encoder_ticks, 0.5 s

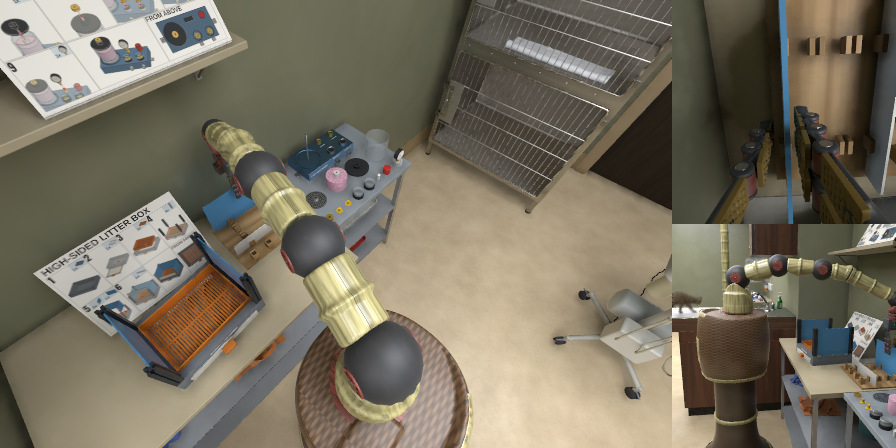R joints 16 73 10 32 0 64 -103, 835 -235 147, 0 0 -100, -100 7 0, 21. Torso joints 344. Base. Camera 30 133 1075, 37 -44 -82, -76 -65 0
2234,2880,2167,2416,2050,2772,880,21,344,0,0,2048

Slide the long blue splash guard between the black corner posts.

2234,2938,2157,2383,2051,2756,880,0,344,0,0,2048
